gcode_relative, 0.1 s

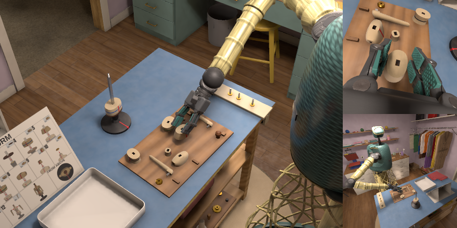R 537 -255 87, 50 55 -66, 75 -66 1, 45. Base. Camera 445 940 1400, 8 -69 -72, -100 -9 -2

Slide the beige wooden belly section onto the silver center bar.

G91 G1 X9.8 Y-6.0 Z12.8 A0.0 B0.0 C0.5 S41.0
